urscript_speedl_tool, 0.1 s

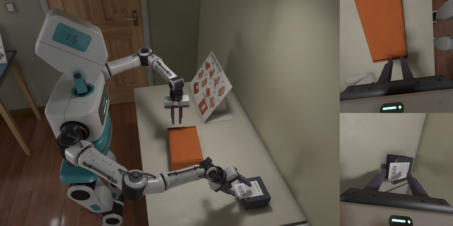R 302 1060 648, 66 74 12, 73 -67 13, 76. L 17 1009 1043, 0 100 0, -100 0 -8, 27. Base. Camera 1156, -1 67 74, 100 2 0

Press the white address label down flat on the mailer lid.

speedl(in_tool([0.000, 0.000, 0.000, 0.00, 0.00, 0.00]), a=5) # right
rq_move(183) # right
speedl(in_tool([0.000, 0.000, 0.000, 0.00, 0.00, 0.00]), a=5) # left
rq_move(200) # left
set_base([0.000, 0.000, 0.00])
